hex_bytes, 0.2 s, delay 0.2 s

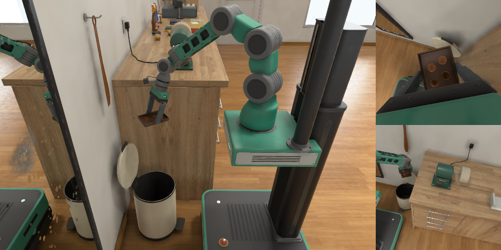R -170 653 1126, -28 94 -17, -50 0 86, 100. Camera 1432, 0 53 85, 100 -1 0

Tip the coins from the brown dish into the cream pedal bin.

81C8049818657FD6CB2F3
